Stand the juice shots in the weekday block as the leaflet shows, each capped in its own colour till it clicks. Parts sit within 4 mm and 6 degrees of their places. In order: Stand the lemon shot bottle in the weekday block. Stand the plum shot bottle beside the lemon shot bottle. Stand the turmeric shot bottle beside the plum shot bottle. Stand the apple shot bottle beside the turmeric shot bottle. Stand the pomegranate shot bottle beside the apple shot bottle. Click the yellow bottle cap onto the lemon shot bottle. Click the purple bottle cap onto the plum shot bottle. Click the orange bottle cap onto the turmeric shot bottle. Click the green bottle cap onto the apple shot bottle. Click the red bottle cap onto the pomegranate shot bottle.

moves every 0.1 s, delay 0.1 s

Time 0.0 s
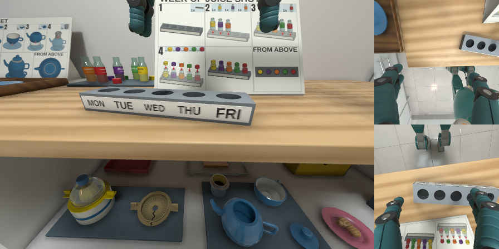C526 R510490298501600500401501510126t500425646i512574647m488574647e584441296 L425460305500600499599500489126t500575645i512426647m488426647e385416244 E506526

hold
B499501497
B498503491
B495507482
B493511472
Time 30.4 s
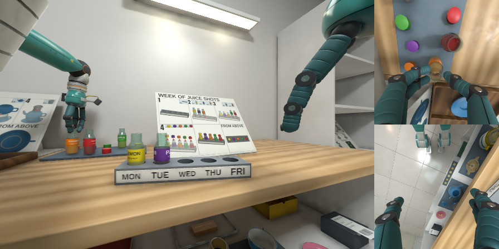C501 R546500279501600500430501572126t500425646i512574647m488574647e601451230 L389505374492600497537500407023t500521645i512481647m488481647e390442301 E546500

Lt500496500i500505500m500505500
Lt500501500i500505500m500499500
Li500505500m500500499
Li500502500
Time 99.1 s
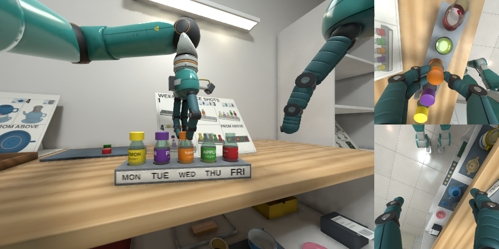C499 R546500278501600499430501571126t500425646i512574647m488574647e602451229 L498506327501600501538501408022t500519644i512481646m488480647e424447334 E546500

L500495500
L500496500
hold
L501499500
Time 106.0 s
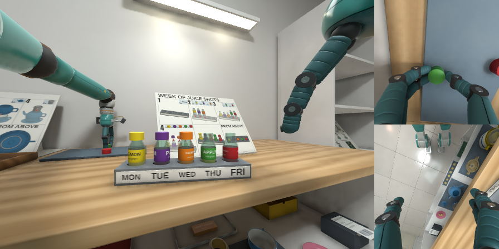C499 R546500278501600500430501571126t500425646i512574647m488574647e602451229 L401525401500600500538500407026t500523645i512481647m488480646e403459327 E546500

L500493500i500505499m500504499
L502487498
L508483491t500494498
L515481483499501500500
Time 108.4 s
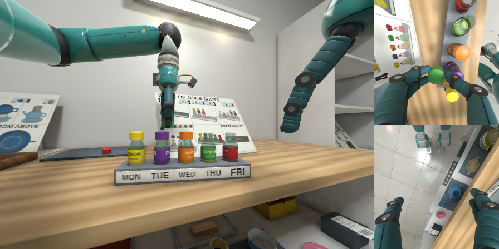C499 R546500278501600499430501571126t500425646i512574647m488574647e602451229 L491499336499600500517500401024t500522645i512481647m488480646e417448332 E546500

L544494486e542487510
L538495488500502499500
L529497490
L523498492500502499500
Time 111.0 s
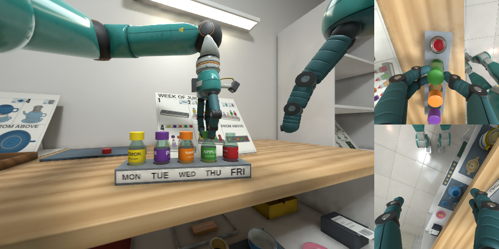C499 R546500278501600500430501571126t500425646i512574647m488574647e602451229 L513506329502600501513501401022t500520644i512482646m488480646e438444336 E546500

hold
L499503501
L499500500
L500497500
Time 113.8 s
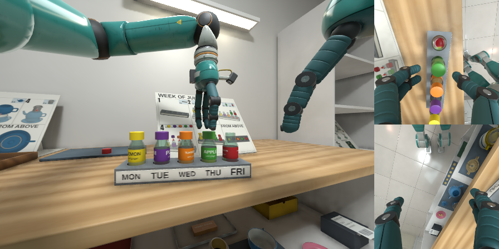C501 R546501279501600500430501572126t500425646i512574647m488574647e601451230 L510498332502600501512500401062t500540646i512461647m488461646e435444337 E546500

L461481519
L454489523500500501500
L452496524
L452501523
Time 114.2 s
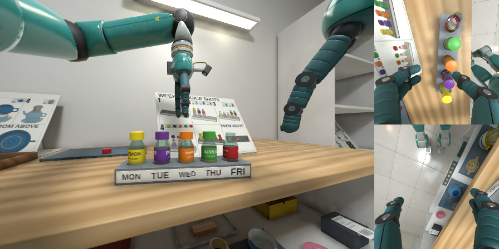C499 R546500278501600500430501571126t500425646i512574647m488574647e602451229 L494491338502600501513500401062t500540646i512461647m488461646e422446333 E546500

L452504523
L452505523e465517485
L452506523500500501500e468514483
L452506523
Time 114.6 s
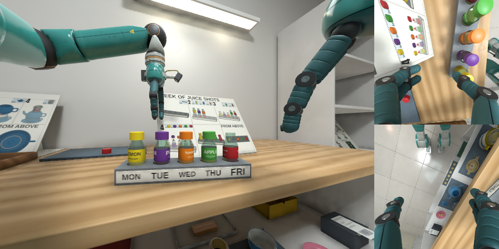C499 R546500278501600500430501571126t500425646i512574647m488574647e602451229 L472493348502600501513500401062t500540646i512461647m488461646e405454327 E546500

L453506524500500501500
L453506524
L453508523
L453509523e482510484
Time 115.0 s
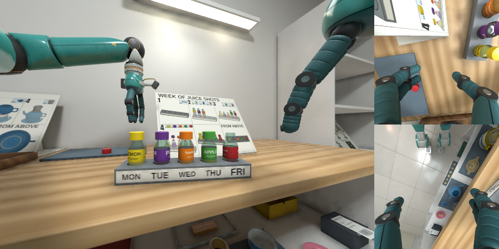C499 R546500278501600500430501571126t500425646i512574647m488574647e602451229 L449496360501600500513500401062t500540646i512461647m488461646e391462318 E546500

L453510523500500501500e485506485
L453513523
L456516522
L462518519
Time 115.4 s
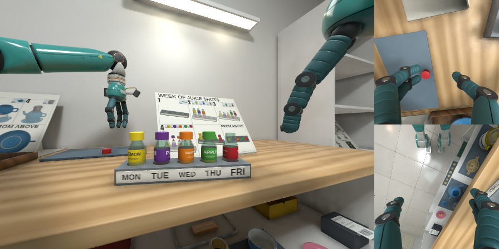C499 R546500278501600500430501571126t500425646i512574647m488574647e602451229 L428502370501600500513500401062t500540646i512461647m488461646e386465312 E546500

L470520515
L480521510
L489520506
L495515503
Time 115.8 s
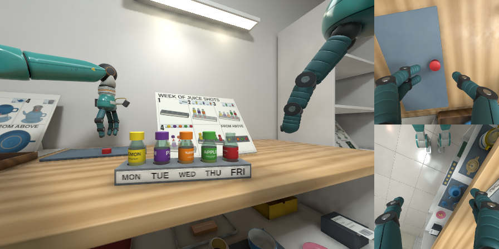C499 R546500278501600500430501571126t500425646i512574647m488574647e602451229 L419510374500600500513500401062t500540646i512461647m488461646e384467311 E546500

L499510501
L500506500
hold
hold
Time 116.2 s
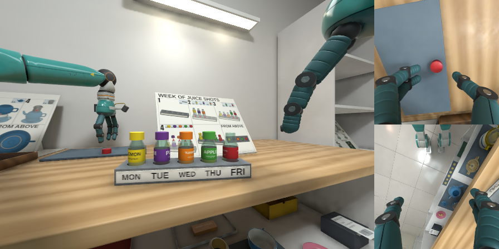C499 R546500278501600500430501571126t500425646i512574647m488574647e602451229 L418514375500600500513500401062t500540646i512461647m488461646e383468310 E546500

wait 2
L500505499t500495500i500505500m500505500
L501510499
L501513499t500495500i500505500m500505500
L500514499t500495500i500505500m500505500
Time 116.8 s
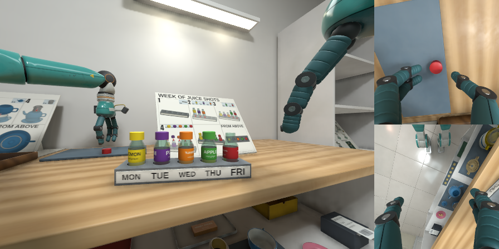C499 R546500278501600500430501571126t500425646i512574647m488574647e602451229 L418516374500600500513500401055t500536646i512464647m488464647e383468310 E546500

L500515499t500494500i500505500m500505500
L500515500t500494500i500505500m500505500
L500512500t500494500i500505500m500505500e500498500
L500509500t500494500i500505500m500505500
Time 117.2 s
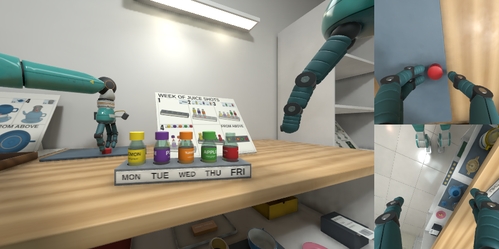C499 R546500278501600500430501571126t500425646i512574647m488574647e602451229 L418522374500600500513500401044t500530646i512469647m488470647e382470309 E546500

L500506500t500494500i500505500m500505500
L500503500t500494500i500505500m500505500
Lt500494500i500505500m500505500
Lt500494500i500505500m500505500
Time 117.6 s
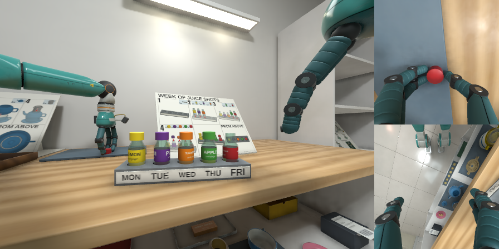C499 R546500278501600499430501571126t500425646i512574647m488574647e602451229 L418525374500600500513500401029t500522646i512476647m488476647e382469309 E546500

Lt500499500i500505500m500501500
Lt500497498i500502499m500502499
Lt500493497i500504498m500504498
Lt500489496i500505498m500506498
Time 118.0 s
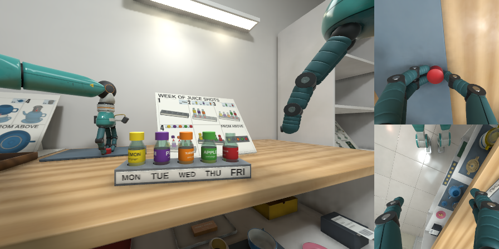C499 R546500278501600500430501571126t500425646i512574647m488574647e602451229 L418525374500600500513500401026t500521646i512478647m488477647e382469309 E546500

Li500507498m500507498
hold
L500499500
L500493500
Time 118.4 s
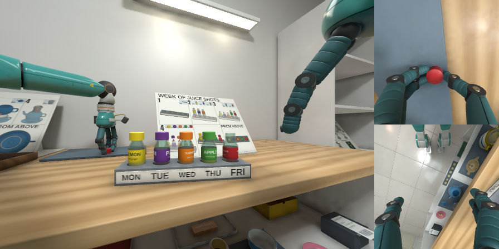C499 R546500278501600500430501571126t500425646i512574647m488574647e602451229 L418525374500600500513500401024t500519645i512478646m488477646e382469309 E546500

L500486500
L505478496
L511473491
L522471482
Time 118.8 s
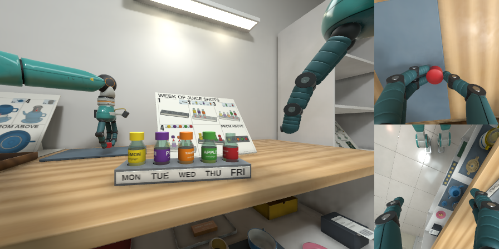C499 R546500278501600499430501571126t500425646i512574647m488574647e602451229 L420518373500600501513501401024t500519645i512478646m488477646e382469309 E546500

L533473474
L538478470499500501500
L540483468
L541487467e507492508
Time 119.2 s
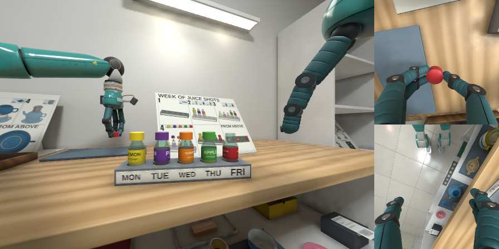C499 R546500278501600499430501571126t500425646i512574647m488574647e602451229 L434507362499600500513500401024t500519645i512478646m488477646e383467310 E546500

L541489467e509492510
L542490468e512490513
L543491469
L545491471
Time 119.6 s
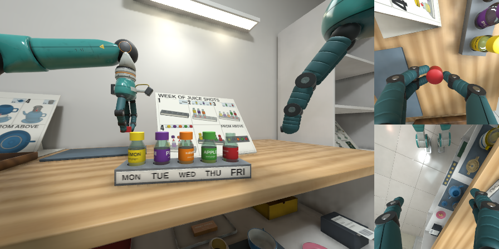C499 R546500278501600499430501571126t500425646i512574647m488574647e602451229 L452502348499600500513500401024t500519645i512478646m488477646e388464314 E546500

L547491475
L549491480
L550491483
L552491487
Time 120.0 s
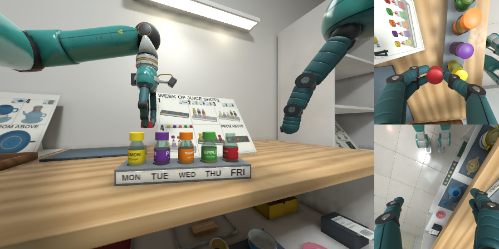C499 R546500278501600499430501571126t500425646i512574647m488574647e602451229 L476498336499600500513500401024t500519645i512478646m488477646e404454327 E546500

L552492491
L553492494
L554492495e551483513
L553494495
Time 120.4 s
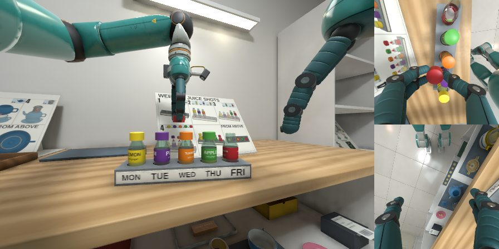C499 R546500278501600499430501571126t500425646i512574647m488574647e602451229 L500494333499600499513500401024t500519645i512478646m488477646e426445334 E546500

L552496495
L547497495
L540500496
L531504497
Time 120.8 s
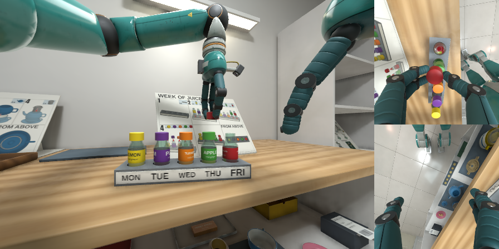C499 R546500278501600499430501571126t500425646i512574647m488574647e601451229 L518493331499600499513499401024t500519645i512478646m488477646e442441335 E546500

L523507498
L513508499
L506507500
L501505500
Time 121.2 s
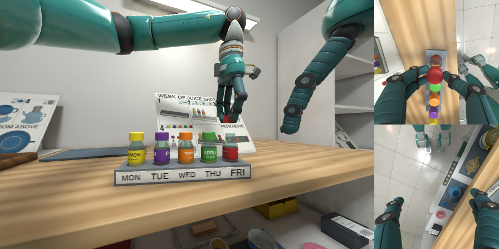C499 R546500278501600499430501571126t500425646i512574647m488574647e601451229 L527496331499600499513499401024t500519645i512478646m488477646e453440335 E546500

L500503500
hold
hold
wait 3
L499503500501500500500t500484494i500513496m500514496
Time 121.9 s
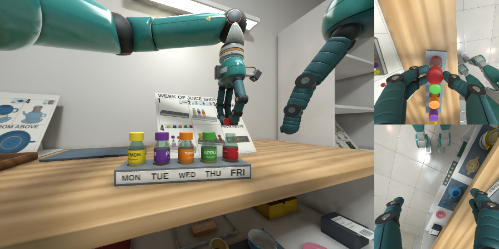C499 R546500278501600500430501571126t500425646i512574647m488574647e602451229 L527498331500600499513499401024t500519645i512478646m488477646e453440335 E546500

L499507499502500499500t500473487i500522492m500522492e500505502
L500510499502500499500t500468483i500526489m500526489
L500511499502500500500m500526489
L500509499m500527489
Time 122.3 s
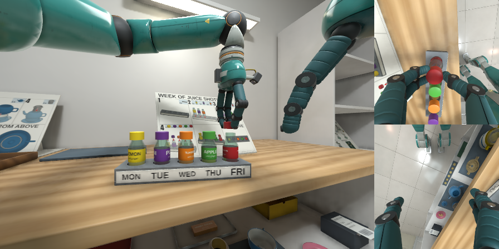C499 R546500278501600499430501571126t500425646i512574647m488574647e602451229 L527500331501600502513502401022t500518645i512479646m488478646e453441336 E546500

L500508499
L500507501
L500507501
L500507500
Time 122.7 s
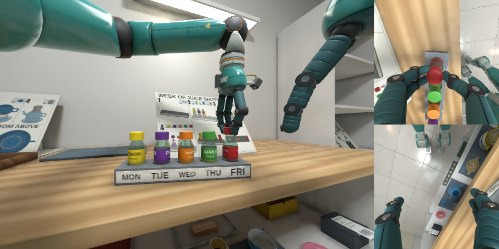C499 R546500278501600500430501571126t500425646i512574647m488574647e602451229 L527504330500600503513503401022t500518645i512479646m488478646e453442336 E546500

L500507500
L500507500
L499507500
L499507500
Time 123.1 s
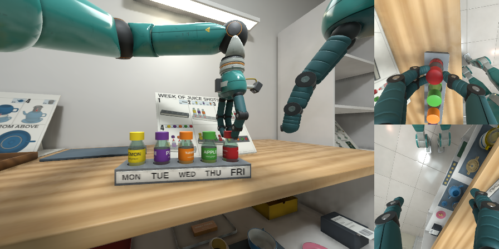C499 R546500278501600500430501571126t500425646i512574647m488574647e602451229 L527506330501600503513503401022t500517645i512479646m488478646e453442336 E546500

hold
L499503501
L499500501
L499497501
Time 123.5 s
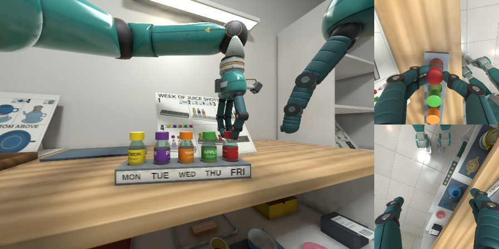C499 R546500278501600500430501571126t500425646i512574647m488574647e602451229 L527506330500600503513503401022t500517645i512479646m488478646e453442336 E546500

L500494500
L500494500
L500496500
hold
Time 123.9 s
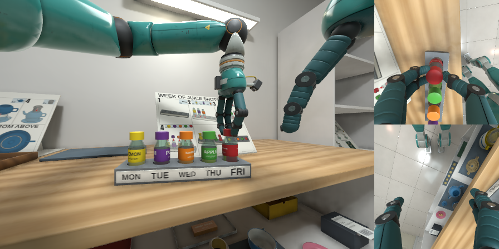C499 R546500278501600500430501571126t500425646i512574647m488574647e602451229 L527504330500600503513503401022t500517645i512479646m488478646e453442336 E546500

hold
hold
L500503500t500484494i500513496m500514496
L500506500t500501500i500501500m500501500
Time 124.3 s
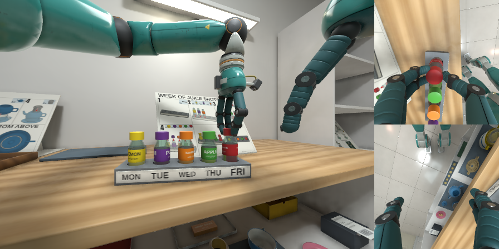C499 R546500278501600500430501571126t500425646i512574647m488574647e602451229 L527504330500600503513502401022t500518645i512479646m488478646e453442336 E546500

L500505500t500501500i500499500m500499500
L500502500t500502500i500498500m500497500
Lt500502500i500497500m500496500
Lt500509500i500492500m500492500
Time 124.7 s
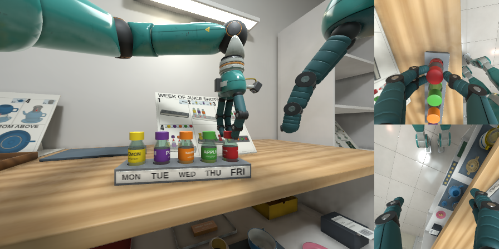C499 R546500278501600500430501571126t500425646i512574647m488574647e602451229 L527506331500600503513503401028t500521645i512477647m488475647e453442336 E546500

Lt500519500i500483500m500485500
Li500486500
Lm500492500
L500499500i500497500
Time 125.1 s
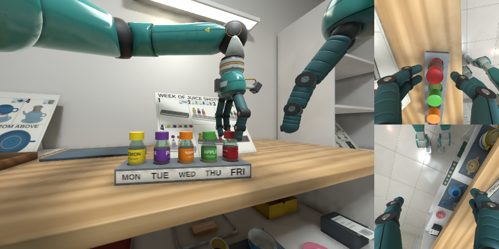C499 R546500278501600500430501571126t500425646i512574647m488574647e602451229 L527506331500600503513503401058t500538646i512463647m488462647e453442336 E546500

L500494500
L500488499
L499480499
L497474497e496495498
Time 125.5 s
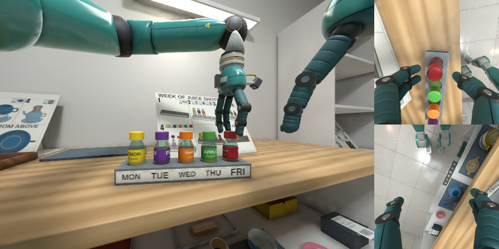C499 R546500278501600499430501571126t500425646i512574647m488574647e602451229 L527501330500600503513503401062t500540645i512461647m488461647e452441335 E546500

L492468493e493495498
L486466488
L481467483
L478471480
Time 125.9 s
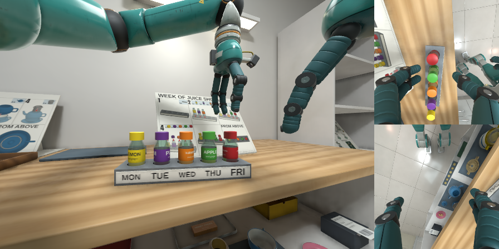C499 R546500278501600499430501571126t500425646i512574647m488574647e602451229 L522488326501600503512503401062t500540645i512461647m488461647e450438334 E546500

L478477481
L481483483
L485488486
L488491489
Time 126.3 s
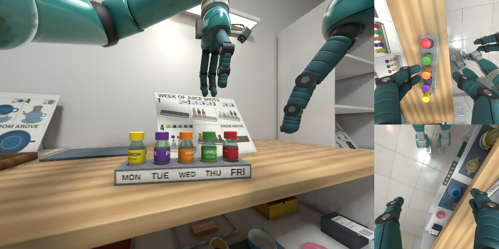C499 R546500278501600499430501571126t500425646i512574647m488574647e602451229 L514479318501600503513503401062t500540645i512461647m488461647e443435332 E546500

L491495492
L495499495
L498501498
hold
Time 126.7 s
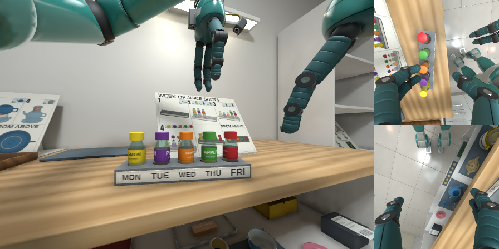C499 R546500278501600500430501571126t500425646i512574647m488574647e602451229 L510477315500600503513503401062t500540645i512461647m488461647e440435332 E546500

hold
hold
hold
hold
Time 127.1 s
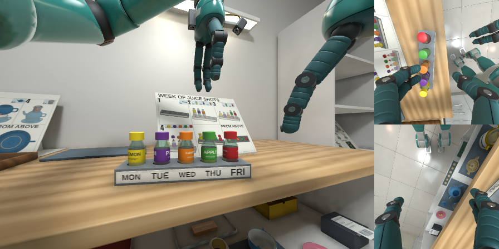C499 R546500278501600500430501571126t500425646i512574647m488574647e602451229 L510477315500600502513502401062t500540645i512461647m488461647e440435332 E546500

hold
hold
hold
hold
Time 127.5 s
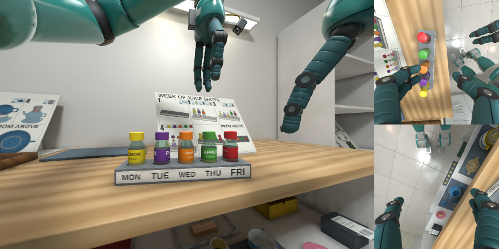C499 R546500278501600500430501571126t500425646i512574647m488574647e602451229 L510477315500600502513502401062t500540645i512461647m488461647e440435332 E546500

done
